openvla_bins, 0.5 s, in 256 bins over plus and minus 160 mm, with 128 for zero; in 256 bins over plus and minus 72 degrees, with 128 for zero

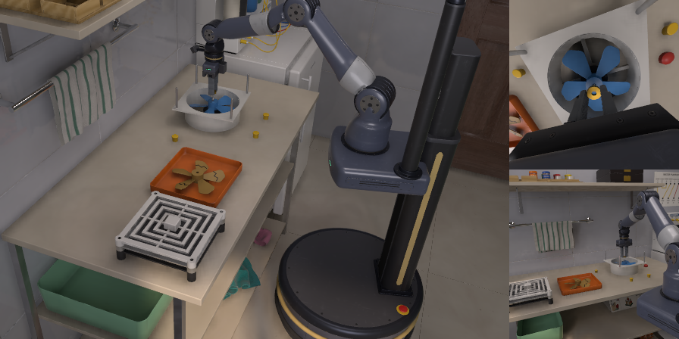R -152 -293 2050, -6 82 57, 26 -54 80, 25. Base. Camera 1087, 7 -81 -58

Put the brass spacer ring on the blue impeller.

128 134 132 128 128 128 1 128 128 128
